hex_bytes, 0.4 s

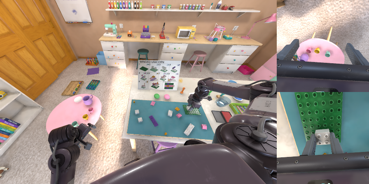R 441 685 431, 0 100 0, -5 0 -100, 30. L -303 573 167, -7 96 26, -54 18 -82, 110. Base. Head -22 48. Camera 731, 0 74 67, 100 0 0

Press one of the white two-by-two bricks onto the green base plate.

7EF7FA839800800800FFF7FC7FF804800800800000800800800800800
